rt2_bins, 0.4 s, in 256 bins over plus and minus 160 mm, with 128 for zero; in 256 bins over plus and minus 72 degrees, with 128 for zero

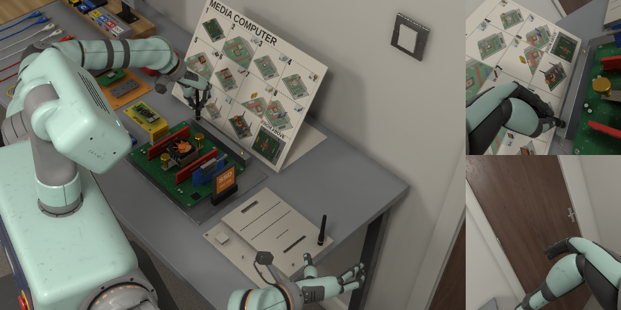R 440 -177 257, 72 60 -34, 67 -74 11, 81, tips 13 -10 103, 18 89 104, 3 90 105. L 493 498 84, -1 1 -100, -95 31 2, 1, tips 14 -33 104, 18 -46 106, 3 -47 105. Base. Camera -85 -733 1306, 34 61 -72, 88 -48 1

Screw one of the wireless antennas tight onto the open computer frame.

0 128 128 128 128 128 128 0 128 128 128 128 128 128 128 128 128 129 129 128 128 128 49 255 128 130 129 128 126 129 128 128 128 128 128 128
